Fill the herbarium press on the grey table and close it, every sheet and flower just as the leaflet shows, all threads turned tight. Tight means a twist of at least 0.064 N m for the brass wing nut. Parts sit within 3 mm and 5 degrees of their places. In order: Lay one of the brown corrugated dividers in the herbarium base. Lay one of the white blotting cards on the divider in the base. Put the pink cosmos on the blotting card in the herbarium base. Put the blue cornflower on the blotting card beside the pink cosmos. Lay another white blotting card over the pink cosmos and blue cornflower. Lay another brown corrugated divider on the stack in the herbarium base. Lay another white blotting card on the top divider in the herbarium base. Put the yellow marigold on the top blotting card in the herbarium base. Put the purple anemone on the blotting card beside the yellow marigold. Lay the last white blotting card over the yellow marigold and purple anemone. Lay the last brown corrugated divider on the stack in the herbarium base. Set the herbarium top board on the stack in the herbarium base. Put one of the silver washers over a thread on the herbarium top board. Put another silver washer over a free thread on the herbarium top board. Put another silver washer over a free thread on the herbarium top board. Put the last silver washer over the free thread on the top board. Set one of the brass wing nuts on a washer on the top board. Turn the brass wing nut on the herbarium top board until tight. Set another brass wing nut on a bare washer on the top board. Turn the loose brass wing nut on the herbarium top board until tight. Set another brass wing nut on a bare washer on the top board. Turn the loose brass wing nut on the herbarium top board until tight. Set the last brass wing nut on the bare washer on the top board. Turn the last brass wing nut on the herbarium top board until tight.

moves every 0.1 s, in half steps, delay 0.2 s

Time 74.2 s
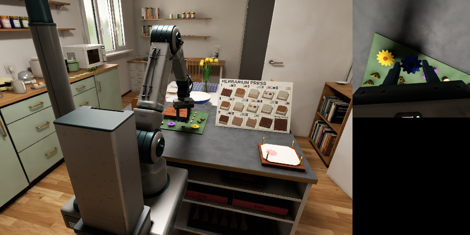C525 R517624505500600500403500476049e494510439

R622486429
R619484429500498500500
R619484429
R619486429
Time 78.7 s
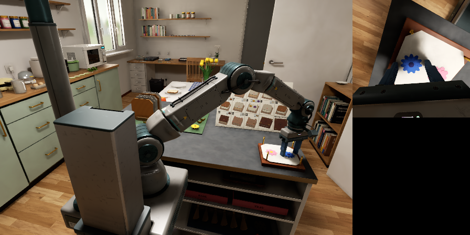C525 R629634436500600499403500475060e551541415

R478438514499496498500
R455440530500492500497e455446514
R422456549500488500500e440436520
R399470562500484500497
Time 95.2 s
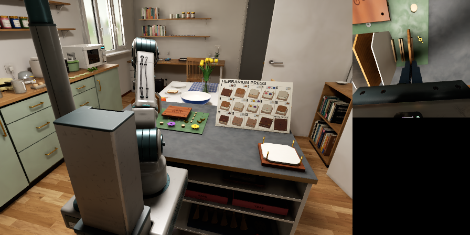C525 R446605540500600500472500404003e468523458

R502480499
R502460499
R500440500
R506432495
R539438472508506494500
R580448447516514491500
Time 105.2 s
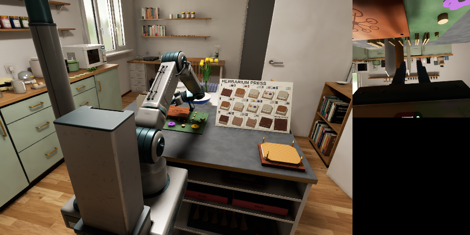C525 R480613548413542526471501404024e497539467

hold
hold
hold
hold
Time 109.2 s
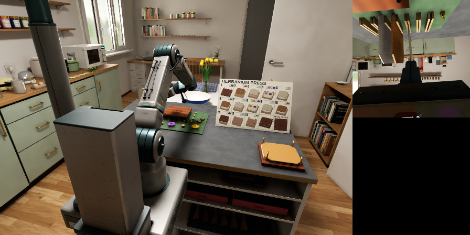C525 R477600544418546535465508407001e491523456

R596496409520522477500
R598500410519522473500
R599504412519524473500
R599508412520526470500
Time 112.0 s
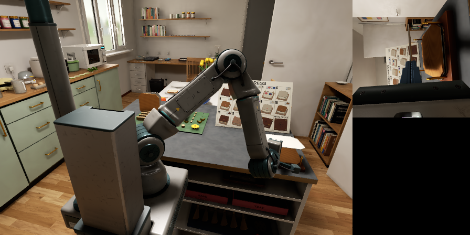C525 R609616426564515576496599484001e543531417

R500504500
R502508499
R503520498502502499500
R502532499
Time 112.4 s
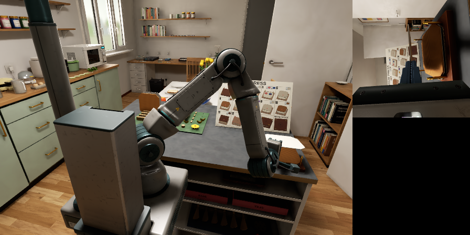C525 R609616426564515575496599484001e544532417

R500540500
R500538500
R500532500
R500524500
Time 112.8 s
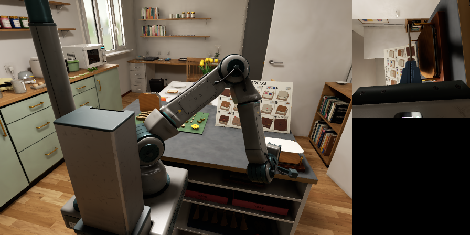C525 R609622425565514575497599485001e548538417

R500514500
hold
hold
hold
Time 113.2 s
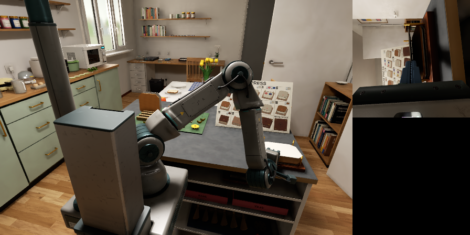C525 R609627425565514575497599485001e550541417

hold
R498500501500500500519
hold
R500500500
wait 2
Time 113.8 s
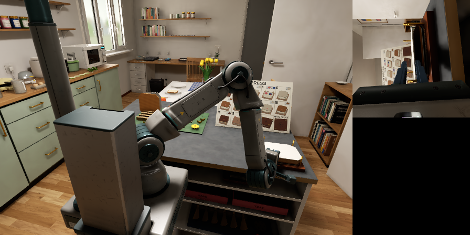C525 R609627425565514575497599485020e550541418

hold
R492500493
R486500485
R480500477
R478500474
R477502473
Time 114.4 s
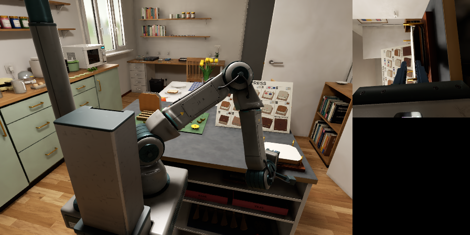C525 R607627423565514575497599485020e551541416

R475496471
R475476471
R477456473e478452464
R485462484e479456466
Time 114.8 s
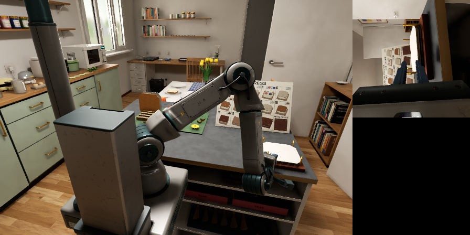C525 R602626418565514575496599485020e551540413

hold
hold
hold
R498472514501502512540
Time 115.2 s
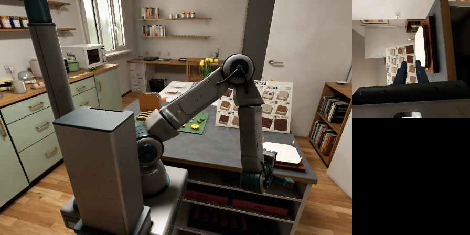C525 R600621415565514575496599485020e548534409

R497442530504508522540
R495412546506514531534
R494400555508518540500
R493396566511522547500
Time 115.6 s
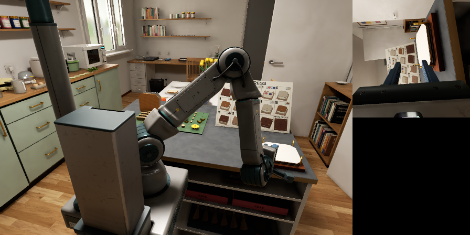C525 R599613419566519573486598487066e536521411

R487404575514528552500
R484418585519538558500
R480430593523546563500
R471446597527554562500
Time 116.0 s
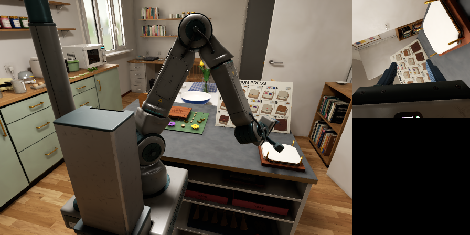C525 R598593433569536563453588501066e502500406

R466460594529558561500
R467478578525548549500
R471488557518538537500
R474498545515532529500
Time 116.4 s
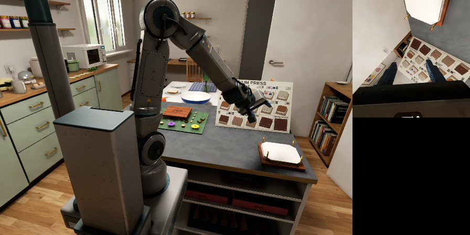C525 R592582453570555546428558539066e486496400

R474498545515530529500
R465504557517536532500
R454508568522546539500
R442514579523552543500
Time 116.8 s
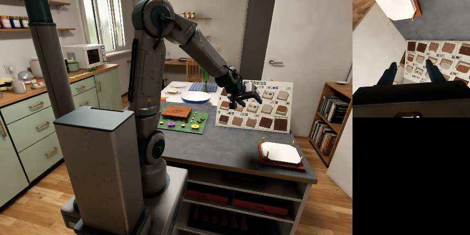C525 R586581463566565537430536561066e484496403

R432524585525558549500
R420534589523562553500
R411544591520564553500e492522582
R404552586513564550500
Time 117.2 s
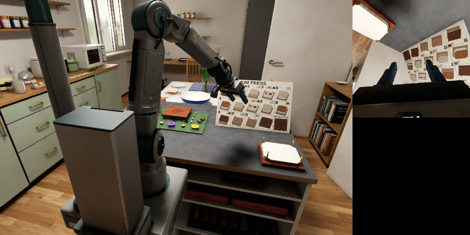C525 R574585479555579526453504588066e483498414

R404560578509560548500
R406568572505556546500
R410578564502550542500
R412588557498544537500
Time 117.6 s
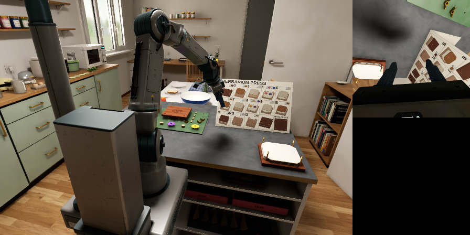C525 R554596496533593514498486599066e481504432

R416596549494540535500
R424594543493536530500
R438582535492530526500
R454560525495522519500
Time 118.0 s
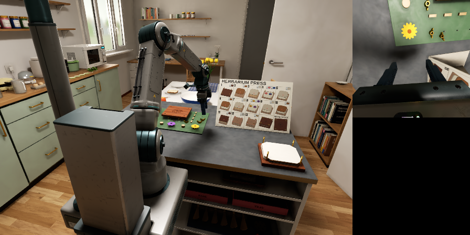C525 R537614507511599504532493594066e481514448

R477530513497512510500
hold
hold
hold
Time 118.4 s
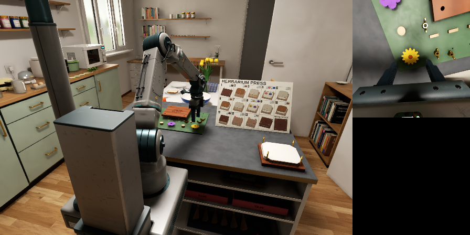C525 R529624512500600500545500589066e482519454

hold
R500500500
hold
R502500499
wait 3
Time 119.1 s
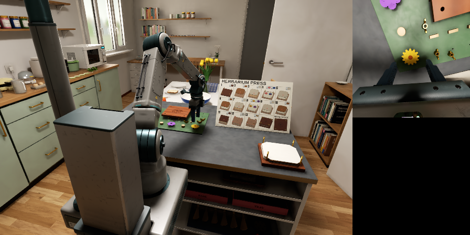C525 R529624512500600500545500589066e482519453

R499516498500500500492
R499534498
R499546498
R499546498
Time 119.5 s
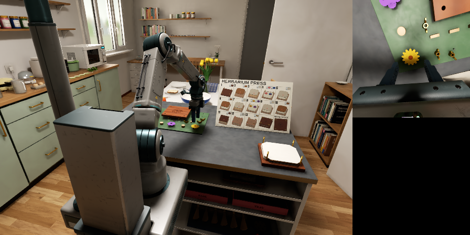C525 R529628512500600500545500590058e483520455

R499538498
R499526498
R498512501
hold
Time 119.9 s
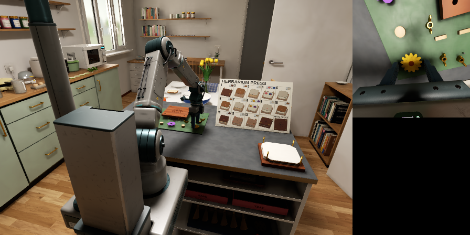C525 R529635512500600500545500589058e484523458

hold
R500500500
R500500500500500500497
hold
hold
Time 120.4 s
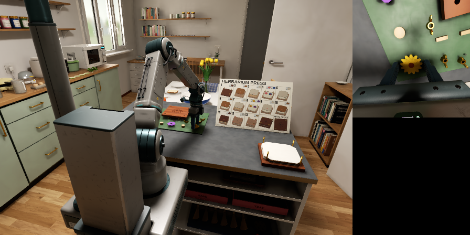C525 R528636512500600500545500590058e484524458

R502500499500500500497
hold
R500500500500500500497
hold
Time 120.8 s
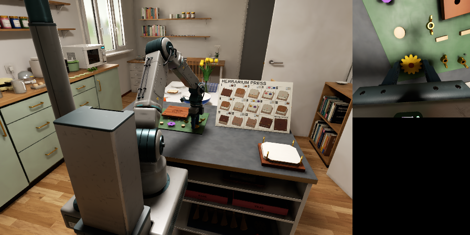C525 R528636512500600500545500590052e484524458

R500500500500500500497
hold
hold
R500500500500500500496
R500500500500500500509
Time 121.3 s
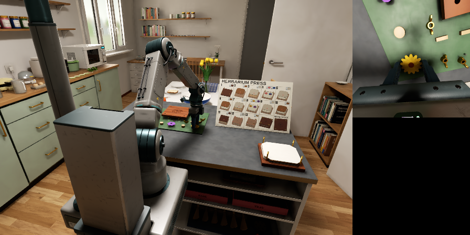C525 R529636512500600500545500589049e484524458

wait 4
R500482500
R503464498
R524456479
R548462458
R576472435
R592480422
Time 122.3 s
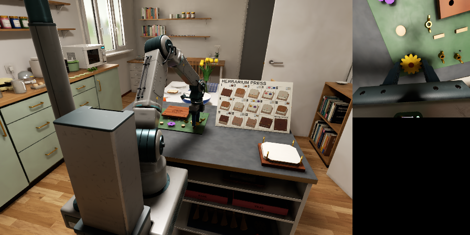C525 R531629509501600500544500590049e485520454

R597486416
R597486416
R597484416
R600482416500498500500
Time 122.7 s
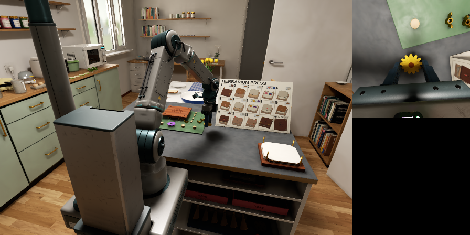C525 R550625493500600500545500589049e495516447

R601482418
R598484418
R598484418499500498500
R598486418
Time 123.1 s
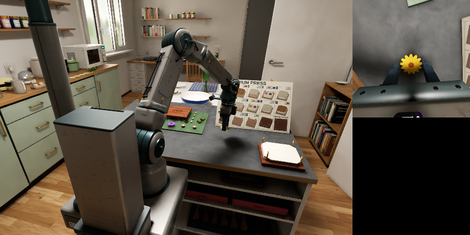C525 R570622476500600500544500590049e506516441

R601490418
R599494419
R598500418
R595504420499498498500
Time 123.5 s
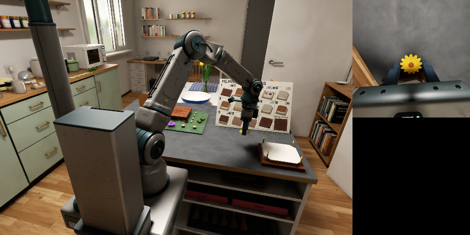C525 R590619459500600500544500590049e518519436

R582508430
R566506447
R537504469
hold
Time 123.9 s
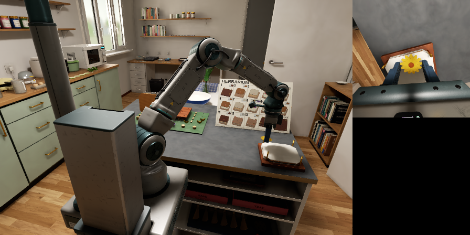C525 R608620444500600499543501590049e530526432

hold
hold
hold
hold
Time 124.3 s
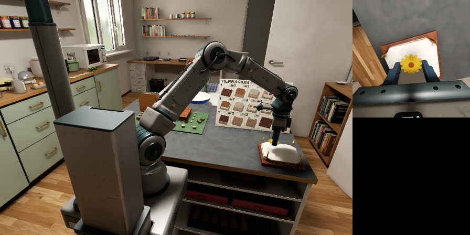C525 R611621441501600499543501590049e531526431

R500516500501500502500
R500534500
R500546500
R498544501
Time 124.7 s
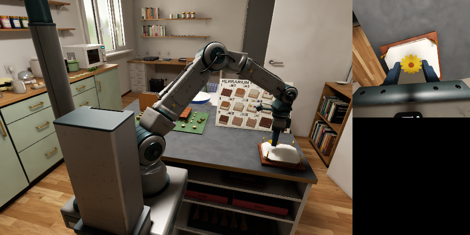C525 R612624441500600499543500590049e532528431

R498534501
R500522500
R500512500
hold
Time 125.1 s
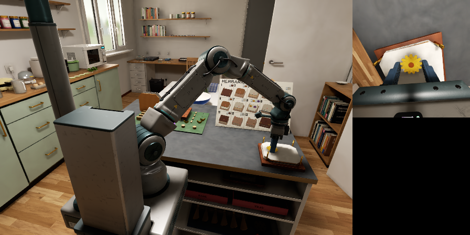C525 R611631441500600499543501590049e534530433

hold
hold
R500498500500500500511
hold
hold
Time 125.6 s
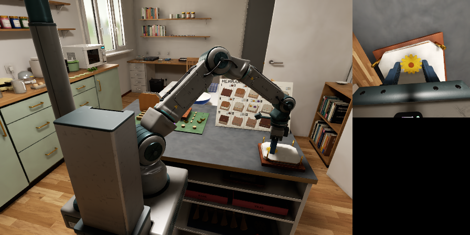C525 R611632441500600499543501590059e535531433

R500500500
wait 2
R500476500500500500506
R497454502500498500500
R478440514500494500500
R450446530500488500500
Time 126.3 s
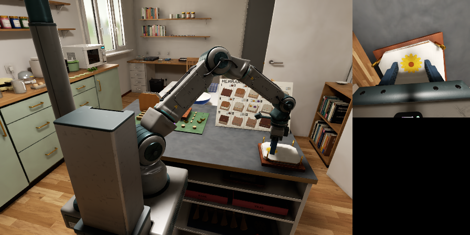C525 R612628441500600499543501590066e533529432

R419462552500480500500
R395480567500474500500
R386492575500470500500
R385496577500470500500
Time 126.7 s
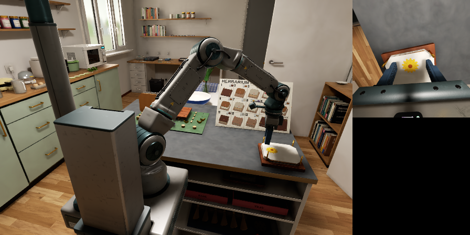C525 R600619449500600500533500594066e521519433

R384500576500468500500
R384504576498466501500
R386506575498464501500
R385508577501464502500
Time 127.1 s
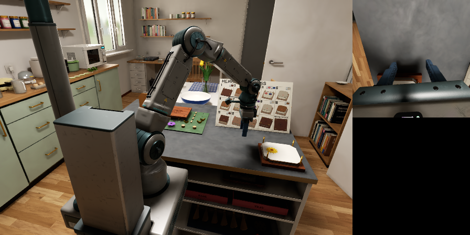C525 R576619465501600500511500599066e507512434

R385508577501464502500
R385508577500464500500
R385510577500464500500
R387510576501464502500
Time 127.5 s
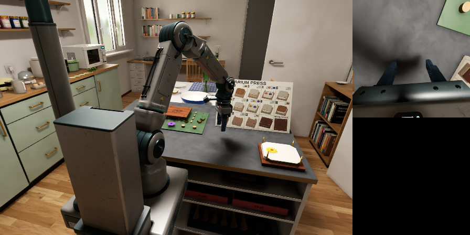C525 R552620480500600500486500599066e496509436

R387508576501464502500
R385508577500464500500
R385508577500466500500
R385508577500466500500
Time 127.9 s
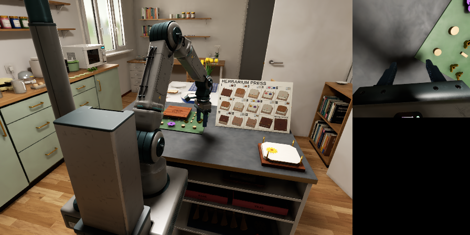C525 R529622496500600500461500592066e488510440

R387506576501468502500
R389506575501470502500
R403504564500476500500
R426504551500480500500
